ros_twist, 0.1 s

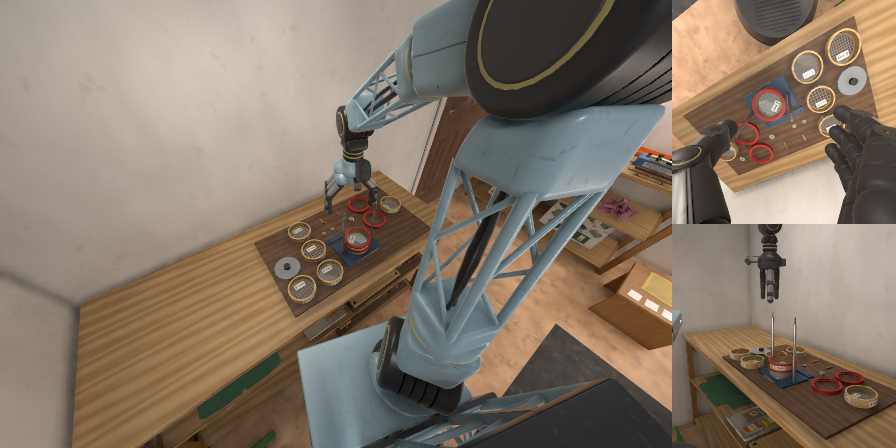R 553 -36 357, 0 0 -100, 23 97 0, 126, tips 0 -76 176, 30 73 178, 0 74 178, -30 73 178. Head -17 48. Camera 15 180 885, 64 -20 -74, -29 -96 0

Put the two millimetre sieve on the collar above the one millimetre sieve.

twist: {linear: {x: -0.087, y: 0.138, z: -0.002}, angular: {x: 0.00, y: 0.04, z: 0.70}}
gripper: {position: 0.127}
thumb: {thumb_x: 0.000, thumb_y: 0.000, thumb_z: 0.000}
index: {index_x: 0.000, index_y: 0.000, index_z: 0.000}
middle: {middle_x: 0.000, middle_y: 0.000, middle_z: 0.000}
ring: {ring_x: 0.000, ring_y: 0.000, ring_z: 0.000}
head: {pan: 0.00, tilt: 0.00}
